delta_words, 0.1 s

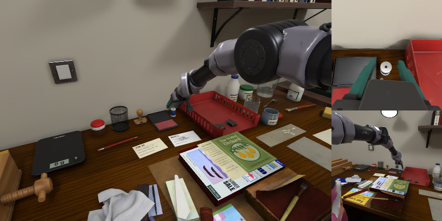R 41 433 855, -24 72 65, 94 0 35, 50. Camera 1258, 0 48 88, 100 0 0

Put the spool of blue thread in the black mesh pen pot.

R down 4 tipaway 0
